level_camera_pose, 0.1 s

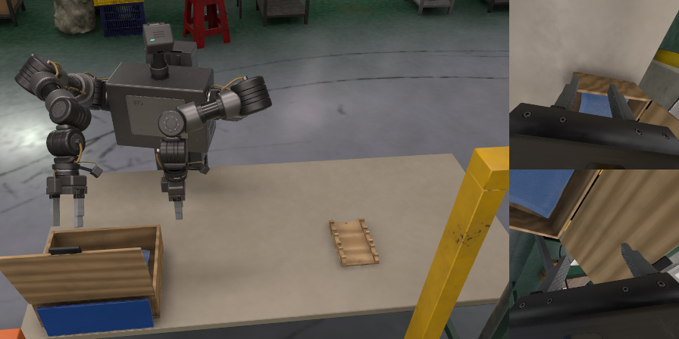R -477 917 905, 3 76 -65, 82 -39 -41, 88. L -214 1035 1079, 0 99 -10, 11 -10 -99, 49. Base. Camera 1259, 1 63 78, 100 -1 0
R381729476503576435582461459088 L446759520500599490511490401049 B500500500

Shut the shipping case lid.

R382725473503570428589465469088 L452759525501600492511492401049
